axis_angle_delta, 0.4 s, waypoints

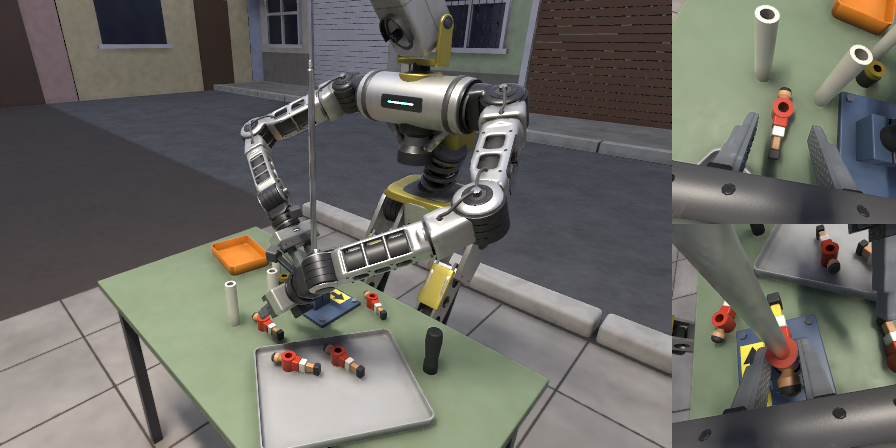R 357 -40 716, 0 71 -71, 100 0 0, 27. L 498 -5 702, 0 -70 -71, -100 -1 0, 51. Base. Camera 913 600 1224, -64 -65 -41, -71 70 1

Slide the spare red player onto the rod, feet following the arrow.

right position: 0.0 0.0 4.8; rotation: 0.35 -0.42 0.84 0.1; gripper: 2.2
left position: 0.0 -1.3 -3.3
